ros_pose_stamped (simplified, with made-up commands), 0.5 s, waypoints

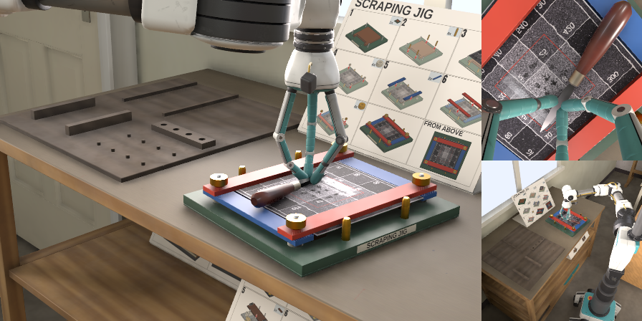R 484 -485 51, -3 0 -100, 13 99 -1, 4, tips 0 -12 199, 2 5 198, -7 5 198. Base. Camera -528 -984 508, 79 49 -36, 53 -85 0
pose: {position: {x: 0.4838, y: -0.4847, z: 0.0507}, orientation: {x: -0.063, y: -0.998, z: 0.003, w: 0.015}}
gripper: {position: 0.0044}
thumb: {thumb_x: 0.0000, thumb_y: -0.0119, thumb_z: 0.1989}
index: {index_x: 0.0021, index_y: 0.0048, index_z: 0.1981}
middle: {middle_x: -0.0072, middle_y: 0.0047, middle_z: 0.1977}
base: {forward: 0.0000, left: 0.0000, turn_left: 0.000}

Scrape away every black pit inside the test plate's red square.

pose: {position: {x: 0.4804, y: -0.4879, z: 0.0467}, orientation: {x: -0.062, y: -0.998, z: -0.002, w: 0.017}}
gripper: {position: 0.0000}
thumb: {thumb_x: 0.0000, thumb_y: -0.0060, thumb_z: 0.1976}
index: {index_x: -0.0026, index_y: -0.0014, index_z: 0.1959}
middle: {middle_x: -0.0022, middle_y: 0.0017, middle_z: 0.1966}
base: {forward: 0.0002, left: -0.0004, turn_left: 0.001}
